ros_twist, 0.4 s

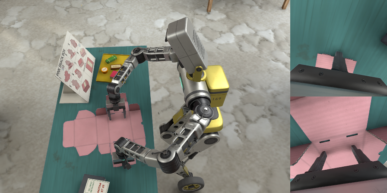R 477 -33 17, -2 31 -95, -100 -7 0, 80. L 449 296 13, 0 9 -100, 100 6 0, 0. Base. Camera 386 942 1422, -5 -62 -78, -100 10 -1

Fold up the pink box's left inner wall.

right_twist: {linear: {x: 0.000, y: 0.000, z: 0.000}, angular: {x: 0.00, y: 0.00, z: 0.00}}
right_gripper: {position: 0.080}
left_twist: {linear: {x: 0.000, y: -0.006, z: 0.035}, angular: {x: 0.00, y: 0.00, z: 0.00}}
left_gripper: {position: 0.000}
cmd_vel: {linear: {x: 0.000, y: 0.000}, angular: {z: 0.000}}
